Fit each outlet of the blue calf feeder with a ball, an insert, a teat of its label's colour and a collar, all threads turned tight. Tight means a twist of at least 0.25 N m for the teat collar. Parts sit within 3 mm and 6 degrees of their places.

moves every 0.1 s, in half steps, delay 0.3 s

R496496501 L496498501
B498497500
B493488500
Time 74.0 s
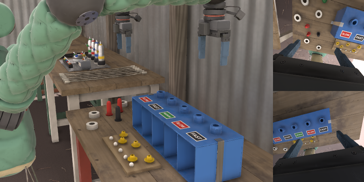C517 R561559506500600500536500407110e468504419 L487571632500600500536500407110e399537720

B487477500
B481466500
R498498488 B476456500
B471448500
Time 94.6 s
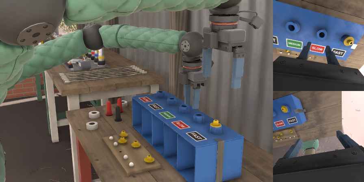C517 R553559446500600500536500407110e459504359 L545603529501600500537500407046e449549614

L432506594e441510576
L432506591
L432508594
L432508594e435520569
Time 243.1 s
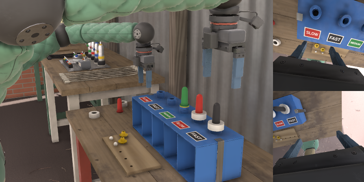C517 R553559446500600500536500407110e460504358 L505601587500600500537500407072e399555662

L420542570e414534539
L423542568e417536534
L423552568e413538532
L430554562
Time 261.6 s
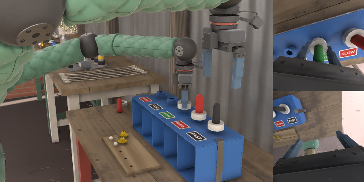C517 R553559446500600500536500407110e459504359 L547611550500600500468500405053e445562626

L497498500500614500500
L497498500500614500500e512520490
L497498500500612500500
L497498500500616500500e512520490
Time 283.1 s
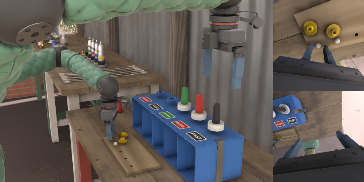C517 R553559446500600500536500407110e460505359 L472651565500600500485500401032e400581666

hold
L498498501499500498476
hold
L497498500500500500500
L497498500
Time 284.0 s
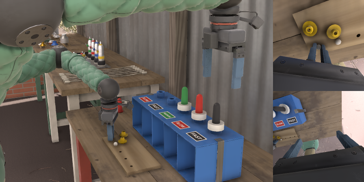C517 R553559446500600500536500407110e460505359 L472652565500600500485500401014e400582666

L498484501500498500500
L501466502500494500500
L515442503500490500500
L529424504500486500500
L543408506500486500500e518458488
L550402508500484500500e523452481
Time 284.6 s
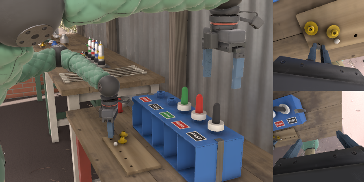C517 R553559446500600500536500407110e460505359 L474646565500600500489500401014e400579666

L553400508500484500500e525454480
L554402510500484500500e526460479
L560414510500486497500
L567432513500486497500
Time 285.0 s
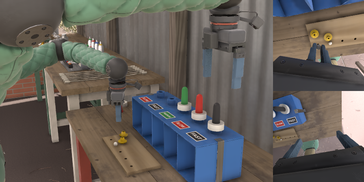C517 R553559446500600500536500407110e460505359 L484627566499600500501500400014e403569663

L584448514500486500500
L598458516500484500500e557482459
L604466516502484499500
L604466516502486499500
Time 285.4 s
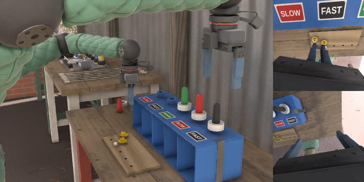C517 R553559446500600500536500407110e460505359 L499611569500600500511500401014e410563658

L601468516500486497500
L595470515500484497500e559492449
L581478514502484499500e552492453
L563486511502486499500e548500458
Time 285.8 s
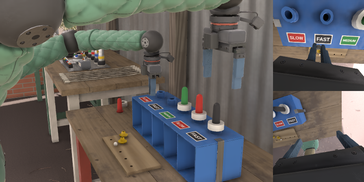C517 R553559446500600500536500407110e460505359 L522604572499600500522500402014e421560649

L538500508500486497500e531508475
L518510506499486498500
L504510502500490500500
L500504500500496500500
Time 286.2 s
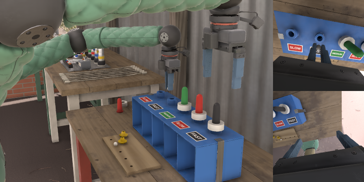C517 R553559446500600500536500407110e459505359 L536602574500600500533500406014e429558642

L497498500
hold
L496498501
L498508501
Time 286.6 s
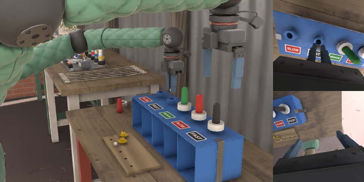C517 R553559446500600500536500407110e459505359 L537604574500600500537500407014e429558641

L498518501
L497528500
L496532501
L497524503
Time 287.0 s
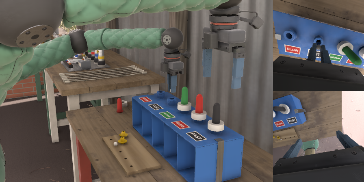C517 R553559446500600500536500407110e459505359 L537606574500600500537500407014e430559642

L498512501500500500516
L497504500
hold
hold
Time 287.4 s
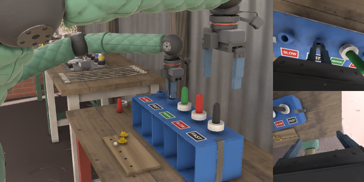C517 R553559446500600500536500407110e459505359 L537611574500600500537500407014e430562642

hold
hold
hold
L496484501499500498505
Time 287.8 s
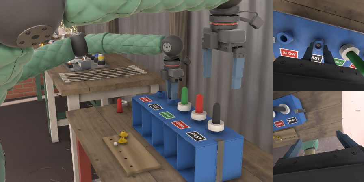C517 R553559446500600500536500407110e459505359 L537612574500600500537500407030e430563642

L493472501e506490492
L481462495
L461462488
L441480481
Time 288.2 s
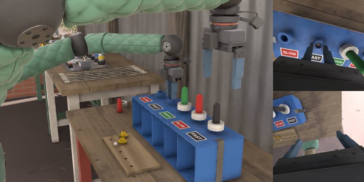C517 R553559446500600500536500407110e459505359 L537609574500600500537500407035e429561643

L427502477
L413518473e475508523
L405522469e471504524
L401524467
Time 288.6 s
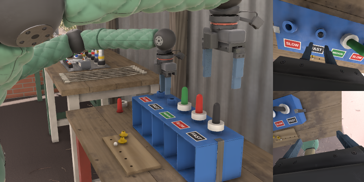C517 R553559446500600500536500407110e459505359 L526605570501600500537500407035e424559646

L403524466
L407530468
L419536473
L434556479e492526512
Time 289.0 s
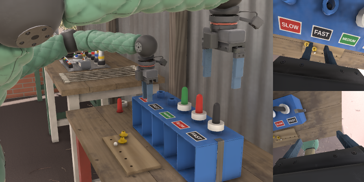C517 R553559446500600500536500407110e459505359 L506611563501600500537500407035e416560653

L452572485e498534510
L459588487e502544509
L464588488e505548506
L468576490e505540503
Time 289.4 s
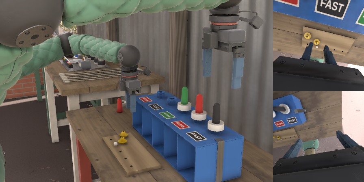C517 R553559446500600500536500407110e460505359 L492623558501600500537500407035e412565657

L472562491
L482542497
L490524498
L494510499
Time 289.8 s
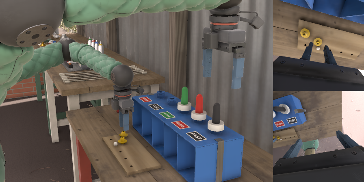C517 R553559446500600500536500407110e460505359 L486640556500600500537500407035e412572658

hold
hold
L498506501
L498514501
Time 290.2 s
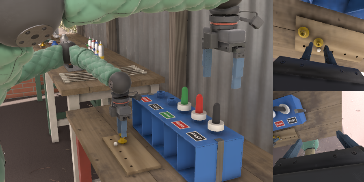C517 R553559446500600500536500407110e460505359 L485643556500600500537500407035e412574658

L498522501
L497524500
L497520500
L497512500
hold
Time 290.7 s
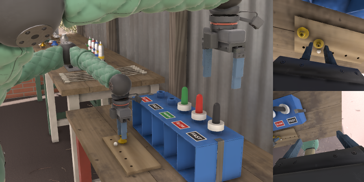C517 R553559446500600500536500407110e460505359 L485647556500600500537500407035e413577658

hold
L498496501500500500465
hold
L498498501
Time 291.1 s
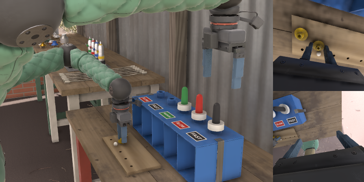C517 R553559446500600500536500407110e460505359 L485650556500600500537500407035e413578658

hold
hold
hold
hold
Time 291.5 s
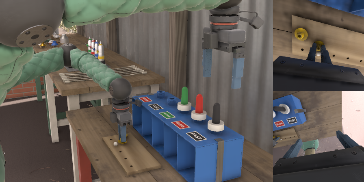C517 R553559446500600500536500407110e460505359 L485649556500600500537500407015e413578658

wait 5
L498486501
L498470501
L505442503e502474496
L512420506e502460493
L519400508e506454488
L522394508e504456489
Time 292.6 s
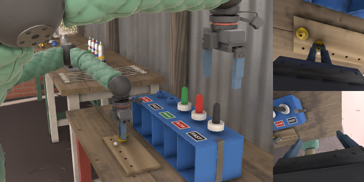C517 R553559446500600500536500407110e460505359 L485646556500600500537500407015e413577658

L520396509e504460489
L524402511e507462487
L540416517
L556434521
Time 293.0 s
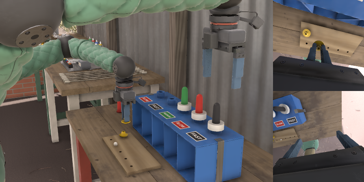C517 R553559446500600500536500407110e460505359 L490623557500600500537500407015e412564657

L574458527
L592470534502500499500e540496470
L597476537e545498466
L597478537e548502464
